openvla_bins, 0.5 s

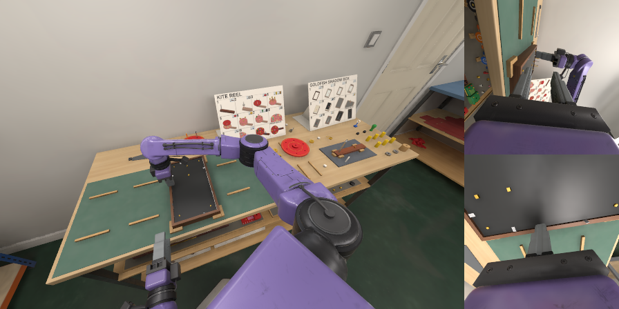R -268 123 673, -1 71 71, 32 67 -67, 0. L -217 270 484, -31 -61 73, -3 -76 -65, 40. Base. Head -43 45. Camera 624, 0 -71 -71

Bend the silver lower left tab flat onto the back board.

133 174 95 128 129 127 0 128 128 128 128 128 128 109 128 128 128 128 128
